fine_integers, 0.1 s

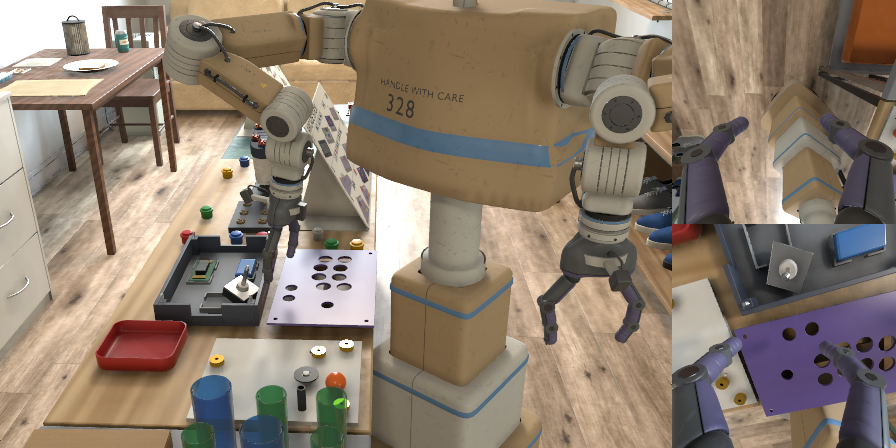R 247 -230 114, 4 -12 -99, -94 -35 0, 84, tips 0 -54 146, 0 46 147. L 262 363 212, 0 0 -100, 67 -75 0, 78, tips 0 48 146, 0 -47 147. Base. Camera 1068 628 749, -68 -60 -43, -65 76 -2
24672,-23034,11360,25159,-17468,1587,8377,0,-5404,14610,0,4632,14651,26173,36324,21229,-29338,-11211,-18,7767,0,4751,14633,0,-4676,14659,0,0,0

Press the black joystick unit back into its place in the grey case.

25968,-26178,11865,23769,-18581,2117,7241,0,-4598,14612,0,4151,14654,26170,36299,21223,-29335,-11209,-20,7807,0,4765,14596,0,-4764,14656,0,3,3
